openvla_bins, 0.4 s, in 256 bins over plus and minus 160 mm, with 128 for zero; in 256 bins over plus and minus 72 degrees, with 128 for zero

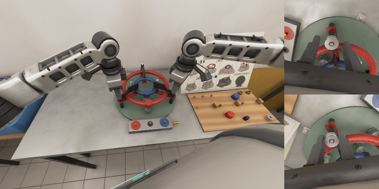R 155 -25 490, 0 62 78, -62 61 -49, 26. L -104 -10 468, 0 62 78, -26 -76 60, 45. Base. Head -22 52. Camera 1341, 0 -62 -78

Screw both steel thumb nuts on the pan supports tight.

128 128 128 128 128 128 47 128 130 131 128 128 128 104 128 128 128 128 128
